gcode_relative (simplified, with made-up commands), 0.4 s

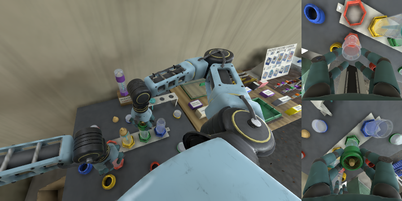R 324 -172 175, 0 0 -100, -86 -51 0, 35, tips 19 -25 130, 19 26 131, -19 26 131, -19 -25 131. L 283 21 133, 0 0 -100, 5 -100 0, 35, tips 19 25 131, 19 -26 131, -19 -16 129, -19 16 129. Base. Camera 114 -50 628, 51 -41 -76, -63 -78 0

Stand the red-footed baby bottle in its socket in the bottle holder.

T1 G91 G1 X0.3 Y0.0 Z-7.2 A0.0 B0.0 C0.0 S20.0
T2 G91 G1 X5.0 Y1.4 Z27.9 A0.1 B0.1 C-14.2 S19.2
T2 M100 (thumb) 0.0 -6.7 -2.4
T2 M100 (index) 0.0 7.4 -3.8
T2 M100 (middle) 0.0 6.0 -1.4
T2 M100 (ring) 0.0 -5.8 -1.4
